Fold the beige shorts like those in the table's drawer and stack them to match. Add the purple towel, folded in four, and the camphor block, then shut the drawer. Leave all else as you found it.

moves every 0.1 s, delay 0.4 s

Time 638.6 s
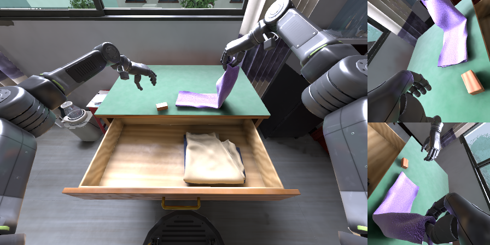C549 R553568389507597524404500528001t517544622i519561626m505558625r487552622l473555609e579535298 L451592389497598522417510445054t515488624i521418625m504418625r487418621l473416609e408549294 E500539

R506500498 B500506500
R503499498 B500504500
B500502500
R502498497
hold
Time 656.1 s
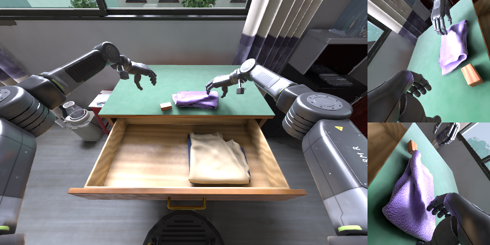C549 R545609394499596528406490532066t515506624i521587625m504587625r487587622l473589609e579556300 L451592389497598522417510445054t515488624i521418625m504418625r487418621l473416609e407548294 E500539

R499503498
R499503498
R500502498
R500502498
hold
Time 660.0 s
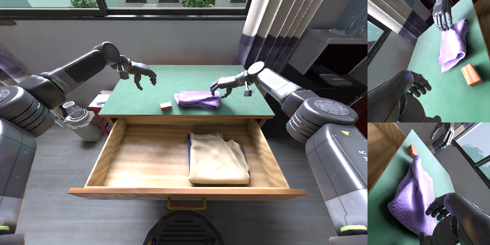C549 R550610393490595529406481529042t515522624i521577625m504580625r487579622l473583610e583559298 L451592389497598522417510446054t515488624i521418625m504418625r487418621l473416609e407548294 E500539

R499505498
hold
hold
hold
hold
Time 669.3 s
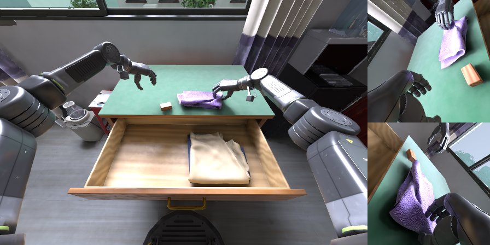C549 R550612391482593532408473528032t515523625i521570625m504570625r487570622l473571609e587564296 L451592389497598522417510446054t515488624i521418625m504418625r487418621l473416609e407549294 E500539

R501488498t500495500i500505500m500505500r500505500l500505500e499492502
R503477497500500501500t500497500i500503500m500503500r500503500l500503500e503486501
R508468496500501501500t500492500i500508500m500508500r500508500l500507500
R513468494499503501500t500493500i500507500m500507500r500507500l500506500
R521468493499505501500
R527470491498507502500
R534474489498508503500
R537478487498509503500t500498500i499502500m500501500r500502500l500502500
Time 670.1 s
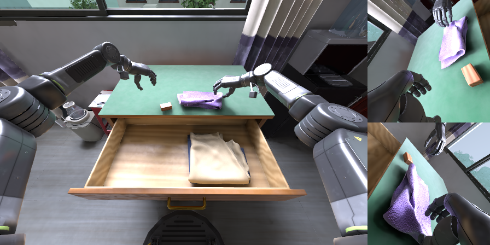C549 R551605391482593532408472528038t515520624i522574625m504574625r487574622l473576610e590560295 L451592389497598522417510446054t515488624i521418625m504418625r487418621l473416609e407549294 E500539

R537483486498510504500t500498500m500502500e527492481
R536486486499511505500l500502500e528493477
R536488485499513506500i500501500
R535490484499513506500
R532492484499512506500
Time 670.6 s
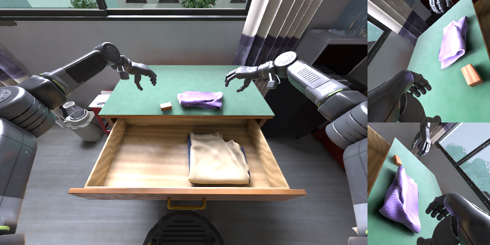C549 R565592387482593531413470540050t515514624i521580625m504580625r487580621l473582610e603554288 L451592389497598522417510446054t515488624i521418625m504418625r487418621l473416609e407549294 E500539

R527495485499510506500
R521497488499508504500
R515498491500506503500
R508498495
hold
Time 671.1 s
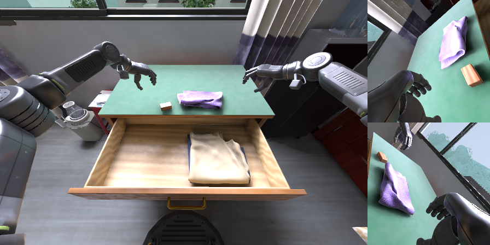C549 R583586380480592533427463557054t515513624i521581625m504581625r487582621l473584610e617552275 L451592389497598522417510446054t515488624i521418625m504418625r487418621l473416609e407548294 E500539

R499498499500500500500
hold
hold
hold
hold
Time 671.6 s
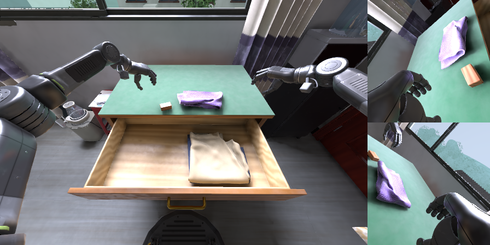C549 R590586377478591535434460564054t515513624i521581625m504581625r487582621l473584610e622552269 L451592389497598522417510446054t515488624i521418625m504418625r487418621l473416609e407549294 E500539

R498498500
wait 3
L507499499501501500500t500503500i500498500m500498500r500498500l500498500
L516499500501502500500t500504500i500496500m500496500r500496500l500497500
L525499500502503500500
L529499500502503500500m500498500
L531500500502503500500l500499500
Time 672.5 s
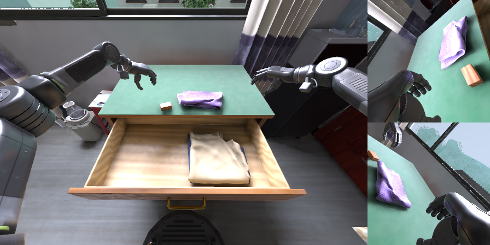C549 R589586377478591534434460564054t515513624i521581625m504581625r487582621l473584610e622552270 L451592389497598522417510446054t515488624i521418625m504418625r487418621l473416609e407548294 E500539

L532500500502503500500
L530500500502503500500
L530500500502504499500t500502500i500498500m500498500r500498500l500498500e519500506
L529501500502504499500t500503500i500497500m500497500r500497500l501501501
L529502500503504500500l501501501
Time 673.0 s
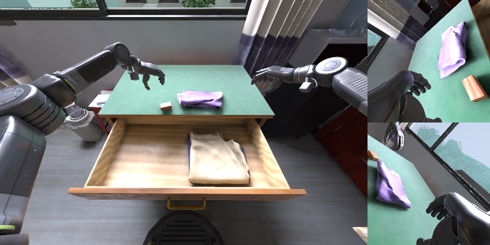C549 R589586377478591535434460564054t515513624i521581625m504581625r487582621l473584610e622552270 L462592390498597524414511450062t515491624i521414625m504415625r487414621l472412609e412549296 E500539

L530505499503504500500l500499500
L530509499502505500500
L529513499502505500500
L528517498502505500500
L524519498502505499500
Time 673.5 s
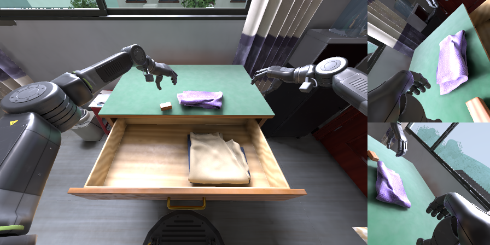C549 R589586377478591535434460564054t515513624i521581625m504581625r487582621l473584610e621552270 L478593391500596528411513455067t515494624i521412625m504412625r487411621l473412609e421550299 E500539

L519520498502504499500
L512520499
L507519499501501500500
L504515498e510507500
L502512498e507504500
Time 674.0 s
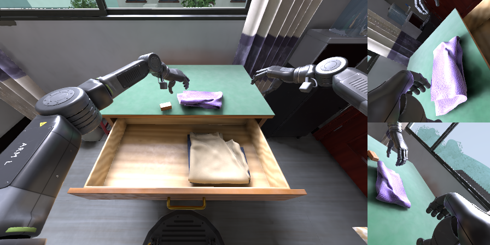C549 R589586377478591535434460564054t515513624i521581625m504581625r487582621l473584610e621552270 L492600391503595531408514464067t515494624i521412625m504412625r487411621l472410609e431555302 E500539

hold
L499502498
hold
hold
hold
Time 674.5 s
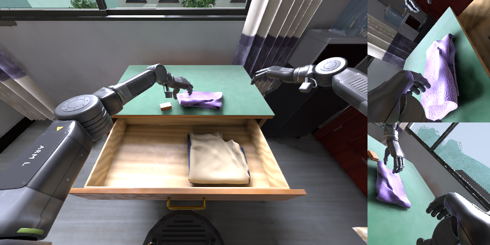C549 R589586377478591535434460564054t515513624i521581625m504581625r487582621l473584610e621552270 L497610391504595532407515466067t515494624i521412625m504412625r487411621l472410609e435560302 E500539

hold
L498498499
hold
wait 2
L499502498
L499504498
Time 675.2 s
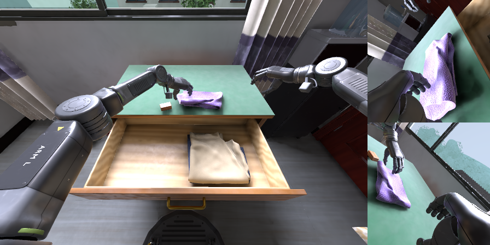C549 R589586377478591535434460564054t515513624i521581625m504581625r487582621l473584610e621552270 L497610391504595532407515466067t515494624i521412625m504412625r487411621l472410609e435560302 E500539

L499506498
L500505499
L500504498
hold
hold
hold
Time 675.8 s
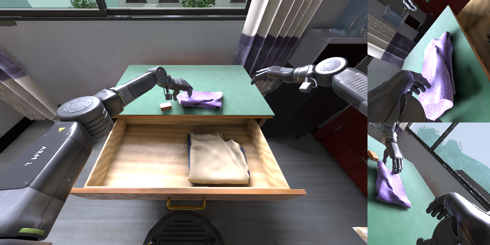C549 R589586377478591534434460564054t515513624i521581625m504581625r487582621l473584610e621552270 L497612391503595532407515466067t515494624i521412625m504412625r487411621l472410609e435561302 E500539

hold
L499499499
L499500499i500500501
L499501499
L499502498
hold
L499501499
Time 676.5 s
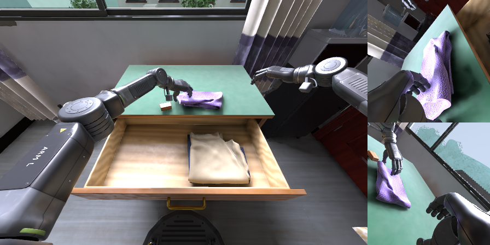C549 R589586377478591535434460564054t515513624i521581625m504581625r487582621l473584610e621552270 L497613391504595532407515466068t515494624i521411625m504412625r487411621l472410609e436562302 E500539

L499501499
hold
hold
Lt500498500i500502499m500502500r500502500l500502500
L500500499500500500500t500495500m500505500r500505500l500504500
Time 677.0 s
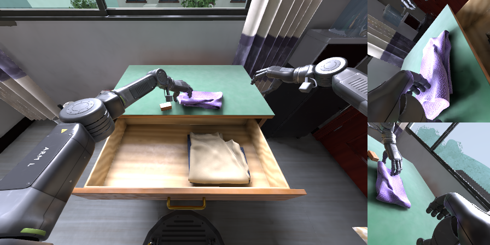C549 R589586377478591535434460564054t515513624i521581625m504581625r487582621l473584610e621552270 L497614391504595532407515466068t515494624i521412626m504412625r487411621l472410609e436562302 E500539

L501500499501500499500i500503499l500504500
L502500499t500494500i500503500m500501500r500505500l500504500
L501499499500500499500t501480498i500511500m500505499r500505500l500504500
L502499500500500499500t503465493i500519499m500509499l500504500
Lt504456485i500527496m500514498r500505500l500504500
L501500499501500499500t503468488i500523495m500514498r500508500l500507500
L501500499500500500500t501487496i500516497m500512499r500511500l500511500
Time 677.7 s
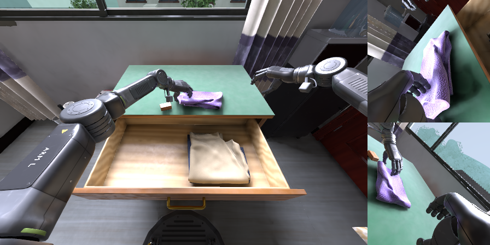C549 R589586377478591534434460564054t515513624i521581625m504581625r487582621l473584610e621552270 L497614392505594533407516466060t515490624i521414625m504415625r487416621l472415609e436563302 E500539

L501500500t500499502i500511498r500510500l500510500
L502499500499500502500t500505503i500507499m500503500r500505500l500505500
L503499499499500503500t499515505i500501500m500499501r500500501l500499500
L502499499t499521505i500496501m500496501r500497500l500497500
L502499499500500503500t499517505i500497502m500498502r500499500l500499500
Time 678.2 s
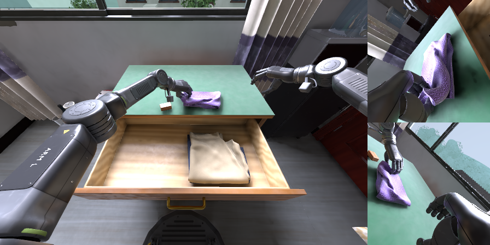C549 R589586377478591535434460564054t515513624i521581625m504581625r487582621l473584610e621552270 L499614392506594533408518466006t517452616i521432624m504431623r487427621l472425609e437563302 E500539

L502498500t500512503i500497501r500501500l500501500
L503498500499500502500t500501502i500499501m500501501r500503500l500503500
L503499500499500502500t500493499i500502500m500501500r500507500l500507500
L503498500499500502500t502479494i500509498m500505498
L502498499t503467487i500516495m501509497r500506500l500506500
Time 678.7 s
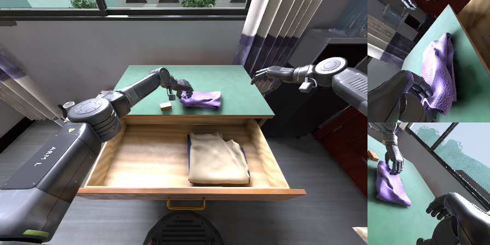C549 R589586377478591535434460564054t515513624i521581625m504581625r487582621l473584610e621552270 L500614393503595532407515466026t515473623i521433625m504431625r487430622l472428609e441562302 E500539

L502499499t505464482i499520493m501511496
L501499499501500500500t505470484i499519493m501509497
L502499499501500499500t505471484i499520492m500509497r500502500l500502500
L502499499t505470483i499521492m500510497r500503500l500503500
L502500499t505469482i499522491m500511496r500504500l500504500
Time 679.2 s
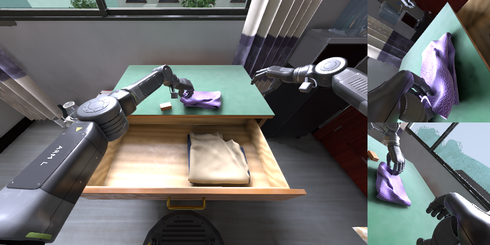C549 R589586377478591534434460564054t515513624i521581625m504581625r487582621l473584610e621552270 L501613393501595530407511466008t515461621i521438624m504436624r487437622l472435609e447561302 E500539

Li499523491
Lt506468481i501524490m501512495r500503500l501503500
hold
hold
Li504524490r500502500l500501500
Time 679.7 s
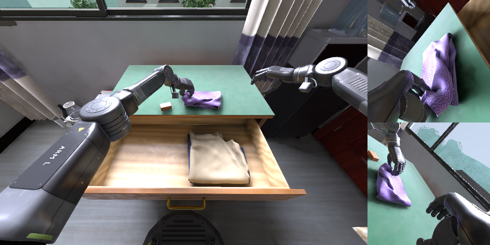C549 R589586377478591535434460564054t515513624i521581625m504581625r487582621l473584610e621552270 L503613394501595531407512466004t515457621i519439625m504439624r487441622l472439609e448561302 E500539

hold
Lt506467480i502525489m500512495
Lt503467480m500513495l500501500
Li495524490r500501499
Li498526489
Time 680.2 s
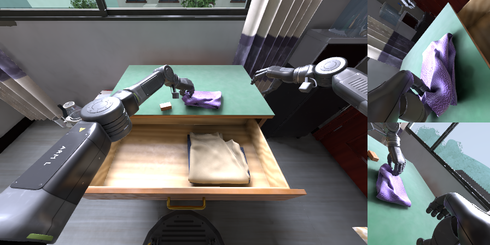C549 R589586377478591535434460564054t515513624i521581625m504581625r487582621l473584610e621552270 L503613394501595531407512466003t516457621i522439625m505439624r487444622l473443609e449561302 E500539

Lt506466480r500501500
L499499498m501512495r500501500l500501500
Lt504465479i497526489m500513495
Lr500502500l500501500
L500499497t503465478i496527488m500513494l500501500
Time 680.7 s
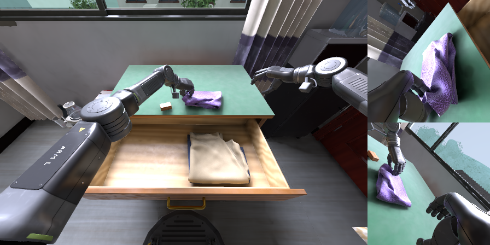C549 R589586377478591535434460564054t515513624i521581625m504581625r487582621l473584610e621552270 L503613394501595531407512466002t516457621i520439625m504440625r487445621l473444609e449561302 E500539

L500495497500501499500t503464477r500502500l500502500
L501491497501501498500i497528487
L502485497501501497500
L504481496502501496500
L505479495502501495500
L506481495502502495500
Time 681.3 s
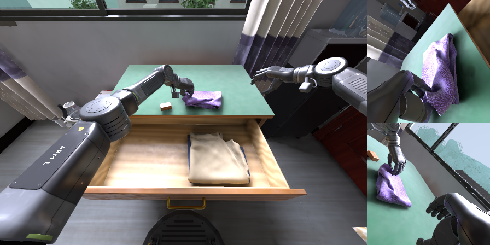C549 R589586377478591534434460564054t515513624i521581625m504581625r487582621l473584610e621552270 L503612394502595531407513466001t517457622i520439626m503443625r487448622l472446609e448561302 E500539

L506483496502502495500
L507486496502501495500m502512494
L505489497502501496500
L503492497501501497500
L501495498
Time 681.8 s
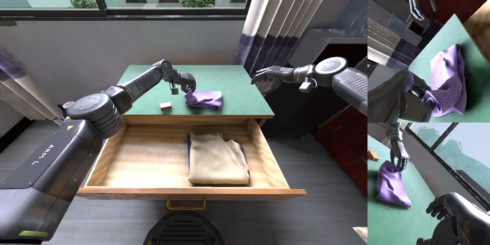C549 R589586377478591535434460564054t515513624i521581625m504581625r487582621l473584610e621552270 L506604393510594534407521469001t517457622i521439626m503443625r487448622l472446609e443559302 E500539

hold
hold
hold
L501495497501500499500
L503491497501500498500
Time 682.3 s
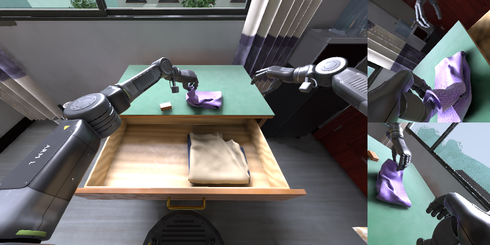C549 R589586377478591535434460564054t515513624i521581625m504581625r487582621l473584610e621552270 L508600392515592535408526471001t518457622i521439626m505442625r487448622l472446609e441559302 E500539

L504489497501501498500
L505489497501501497500
L505489497501501497500
L504489497502500497500e499496501
L504489497502501497500
L504490496
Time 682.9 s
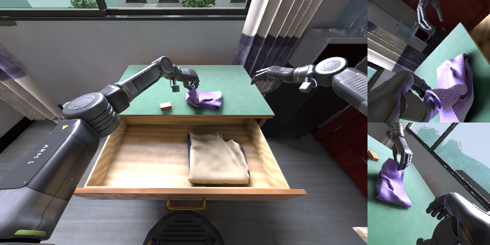C549 R589586377478591535434460564054t515513624i521581625m504581625r487582621l473584610e621552270 L510597392517592536408528471001t518457622i521439626m505442625r487448622l472446609e440559302 E500539

L503493497
L501496498500500499500
hold
hold
hold
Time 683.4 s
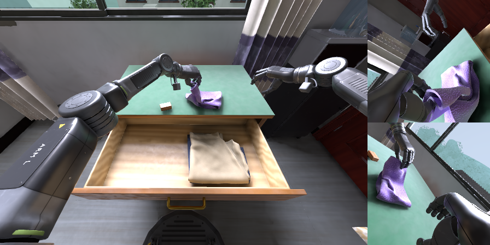C549 R589586377478591535434460564054t515513624i521581625m504581625r487582621l473584610e621552270 L513593391521590538409533473001t518456622i521439626m505442625r487448622l472446609e439557303 E500539

hold
L497502498500500501500
L494506498
L490511498499499502500
L488514499499499503500
L488515500499499503500
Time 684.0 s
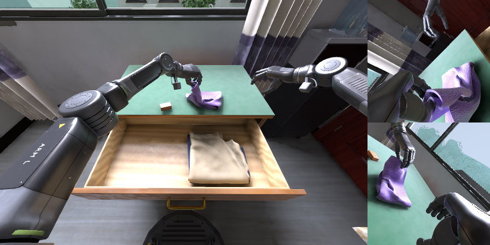C549 R589586377478591534434460564054t515513624i521581625m504581625r487582621l473584610e621552270 L513592391522590538410533473001t518456622i521439626m505442625r487448622l472446609e440557303 E500539

L489515500499499503500
L489515499498499504500t504464478
L489515499498499504500
L490516499499499504500m500513494
L490516500499498503500t504464477r500501500
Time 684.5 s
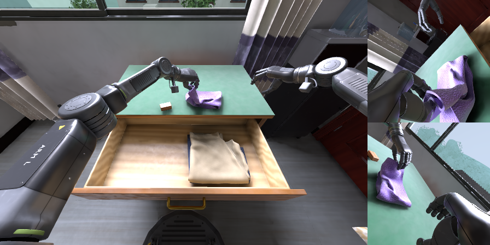C549 R589586377478591535434460564054t515513624i521581625m504581625r487582621l473584610e621552270 L509598391518591537409529472001t518457622i521439626m505442625r487448622l472446609e438559302 E500539

L492514501499498503500i498530487l500501500
L494511502499499503500
L497509501499500503500
L497507500t504463476m501513493r500501500
Li498530486
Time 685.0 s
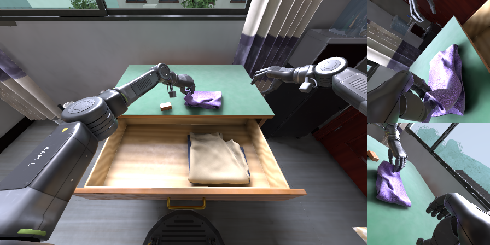C549 R589586377478591535434460564054t515513624i521581625m504581625r487582621l473584610e621552270 L504607392511593535408523469001t517456622i521439626m504442625r487448622l472446609e438562302 E500539

hold
Lm502513494
hold
hold
L497500498t503466480i498527488m502511494r500499500
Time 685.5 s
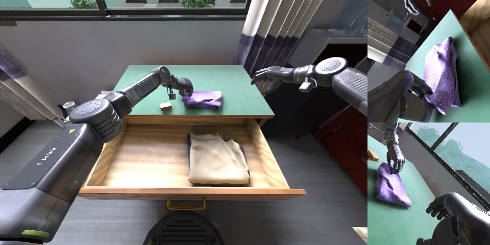C549 R589586377478591535434460564054t515513624i521581625m504581625r487582621l473584610e621552270 L502611393508594533407519468001t517457622i521439627m502443625r487450622l472447609e441563302 E500539

L495500497t501481491i499518493m502507497r500496500l500497500
L494500497t498504500i499503498m501497499r500489500l500493500
L494499497t497507502i499503499m501499500r500493500
L495498497t497513502i499497499m500493500r500490500l500491500
L494497498t497509501i500500499m500497500r500498500l500495500
L495497498t498512500i500494499m500492500r500493500l500492500
L496497498t500505500i500494499m500496500l500494500e499495500
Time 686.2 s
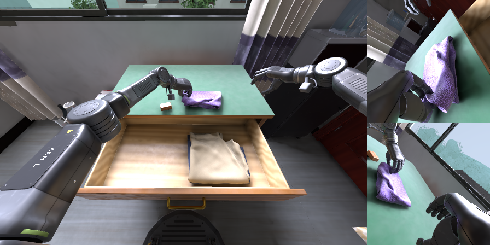C549 R589586377478591534434460564054t515513624i521581625m504581625r487582621l473584610e621552270 L501612392508594533407519468003t518458623i522439627m504442626r487446622l472445609e439563302 E500539

Lt501502500e501496501
Li500498500
hold
Lt500499500i500501501
hold
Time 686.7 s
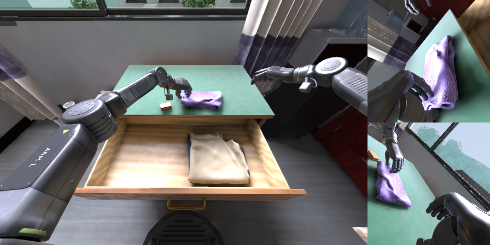C549 R589586377478591534434460564054t515513624i521581625m504581625r487582621l473584610e621552270 L499612392508594533407519468025t514474625i521435625m504434625r487435622l472433609e437563302 E500539

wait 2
L500498499t500496499i500502499m500501499r500505500l500505500
L501499499t501486497i500507498m500504499r500506500l500506500
L501499499t503474491i500514496m500507498
L501500499t504465483i499519493m500510496
L502500499t505468481i499519492m501511496r500502500l500502500
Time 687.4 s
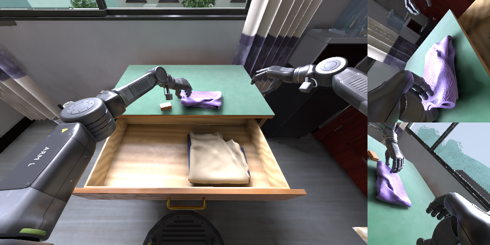C549 R589586377478591535434460564054t515513624i521581625m504581625r487582621l473584610e621552270 L499611392508594533407519468024t515473625i521434626m504434625r487433622l472432609e437562302 E500539

L502500499i499519492r500503500l500502500
L501499499t505471483i499520492l500502500
L501498499t504470482m500510496r500503500l500503500
Li499522491m500511496
Lt506469481r500502500l500503500
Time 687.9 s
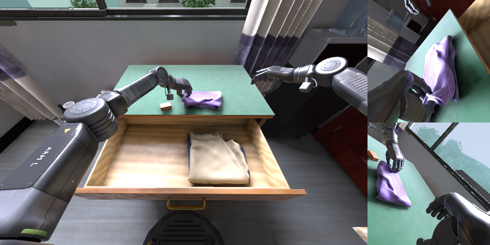C549 R589586377478591535434460564054t515513624i521581625m504581625r487582621l473584610e621552270 L500612392508594533407519468002t516457620i521440624m504440623r487440622l472438609e438562302 E500539

Li502523491r500502500
Lt506468481m501511496
Li502523490r500502500l501501500
Lt507467480i504524490m501511495l501501500
Lm500512495r500502500l500502500
Lt505466479
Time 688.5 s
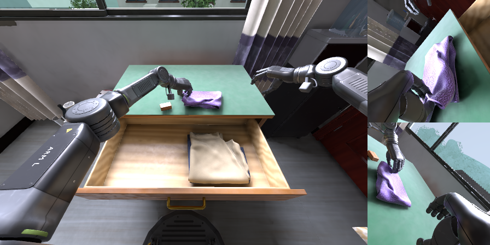C549 R589586377478591535434460564054t515513624i521581625m504581625r487582621l473584610e621552270 L500611393508594533407519468001t514457621i517440624m504441624r487444622l472442609e439562302 E500539

Lt505466479i500525489
Lm501512495l500501500
L500493498r500501500
L502487498t505465479
L504482498501500499500i499525488m501512494l500501500
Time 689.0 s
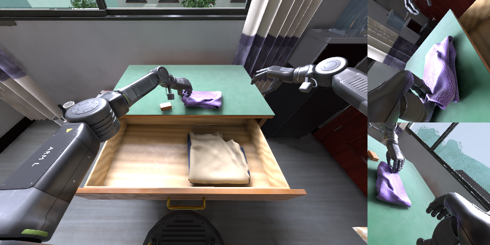C549 R589586377478591535434460564054t515513624i521581625m504581625r487582621l473584610e621552270 L501611393508594533407519468000t515457621i519441625m503442625r487447622l472445609e439562302 E500539

L505483498501500498500i499526488r500501500
L506484498501501496500t505465478m501513494
L507484497502502496500r500501500l501501500
L509485496502502495500t504465478i497527488
L509486496502501495500
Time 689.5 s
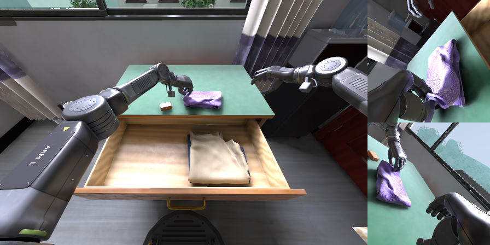C549 R589586377478591534434460564054t515513624i521581625m504581625r487582621l473584610e621552270 L502607392509594534407520468000t517456622i522441625m503443625r487448622l472446609e439560302 E500539

L506490497r500501500l500501500
L502495498t504464477i498527487m502512494
hold
Li498528487
hold
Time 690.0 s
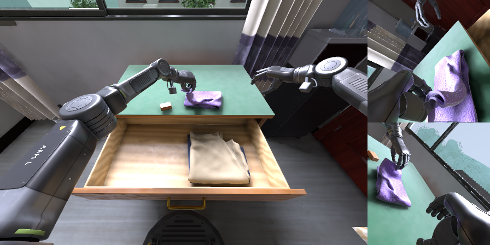C549 R589586377478591535434460564054t515513624i521581625m504581625r487582621l473584610e621552270 L507600392516592536408528471000t517456622i522441626m503445625r487449622l473447609e438559302 E500539

hold
L503492498501501498500
L507485497502501496500t505463477r500501500
L513477496503502494500
L515474496503502492500
L519472496504502491500
L519474496504502491500l500501500
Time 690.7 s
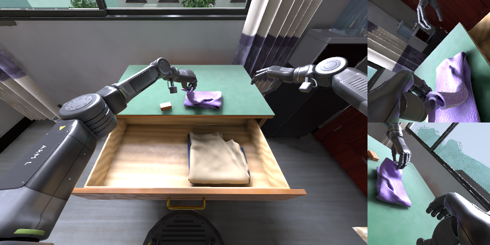C549 R589586377478591534434460564054t515513624i521581625m504581625r487582621l473584610e621552270 L508598392518591537409530472000t517456622i521441626m503445625r487449622l473448609e438559302 E500539

L521475496504502492500m502513494e509496501
L521476496503502491500e511497500
L522476496504502491500
L523478496504502490500
L525480496504501490500
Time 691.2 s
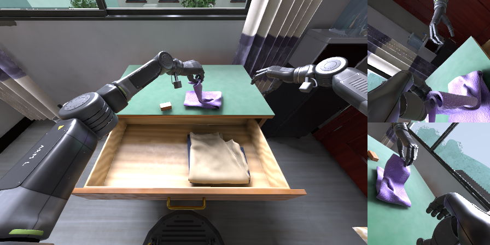C549 R589586377478591535434460564054t515513624i521581625m504581625r487582621l473584610e621552270 L517586391531586541413543477000t517455622i521440626m503444625r487450622l472448609e439558302 E500539

L526482495504501490500
L526484495505501491500
L527486495505502490500e522505498
L528488495505502490500e524503497
L528489495505501490500e526502497
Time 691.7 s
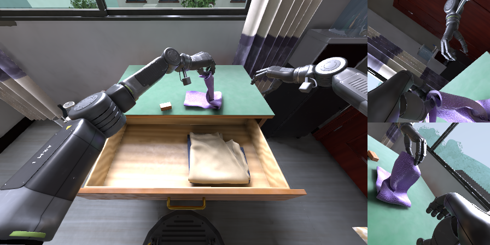C549 R589586377478591535434460564054t515513624i521581625m504581625r487582621l473584610e621552270 L530575390545577545420558482000t517455622i522440627m504444626r487450622l472449609e444559302 E500539

L526491495504501491500e527503496
L522493496504501492500e526503495
L518495496503501494500
L512497496502501496500
L506498496
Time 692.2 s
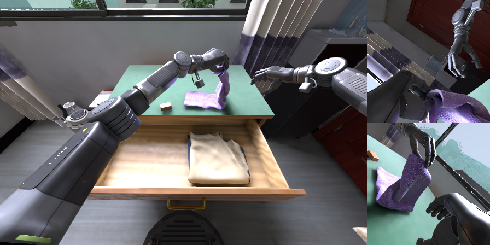C549 R589586377478591535434460564054t515513624i521581625m504581625r487582621l473584610e621552270 L545569389558565550430571490000t517454622i522440627m504443626r487450622l472449609e454561302 E500539

L501498497501500499500
hold
L498498498
hold
hold
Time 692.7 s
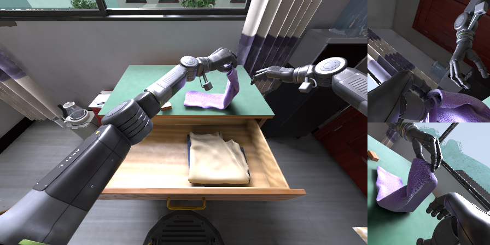C549 R589586377478591534434460564054t515513624i521581625m504581625r487582621l473584610e621552270 L552568388563558551435576493000t517454622i522440627m504443626r487450622l472449609e462562300 E500539

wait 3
L492500498499500501500
L485501499498499503500
L478503501498499505500
L475504501497499506500
L475507501497499507500
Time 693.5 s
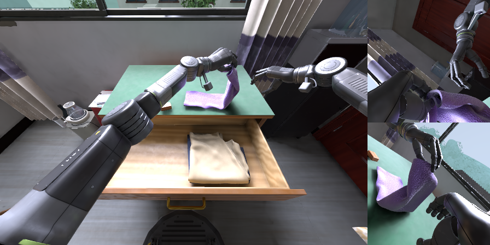C549 R589586377478591535434460564054t515513624i521581625m504581625r487582621l473584610e621552270 L552568388563558551436576493000t517454622i522440627m504443626r487450622l472449609e463562300 E500539

L475508501496499507500
L476509501497500506500
L476510501497500506500
L477512501497500506500
L478513501497500506500e490496501
